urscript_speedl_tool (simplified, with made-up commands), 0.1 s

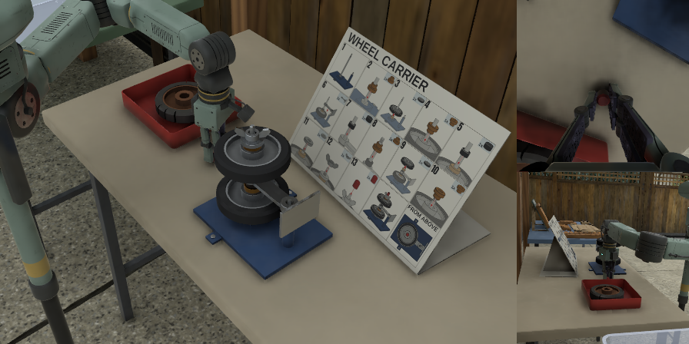R -88 892 1086, 0 100 0, -42 0 -91, 18. Base. Camera 915, 0 66 75, 100 0 0

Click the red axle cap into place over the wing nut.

speedl(in_tool([0.004, 0.009, -0.090, 0.00, 0.00, 0.00]), a=5)
rq_move(255)
set_base([0.000, 0.000, 0.00])
